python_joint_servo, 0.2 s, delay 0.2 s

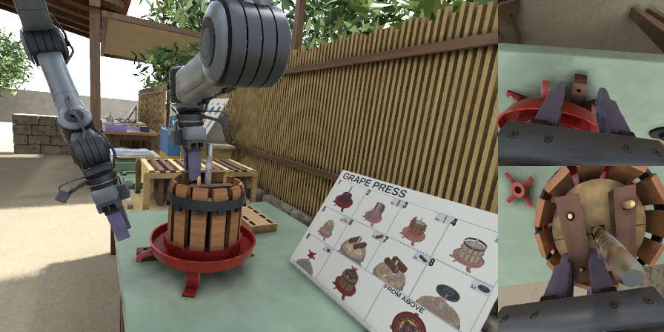R joints -10 18 -45 108 17 -88 -108, 282 -96 235, 8 -6 -99, -65 -76 0, 25. L joints 35 21 -126 85 3 -44 75, 185 36 85, 23 -26 -94, 75 66 0, 46. Torso joints 704. Base. Camera -334 -479 396, 92 35 -18, 37 -93 9
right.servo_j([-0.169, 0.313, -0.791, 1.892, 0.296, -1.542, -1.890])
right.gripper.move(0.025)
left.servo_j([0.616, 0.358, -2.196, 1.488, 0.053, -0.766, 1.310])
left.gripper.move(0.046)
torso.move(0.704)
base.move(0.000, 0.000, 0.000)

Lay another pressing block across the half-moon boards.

right.servo_j([-0.173, 0.304, -0.786, 1.863, 0.289, -1.514, -1.891])
right.gripper.move(0.014)
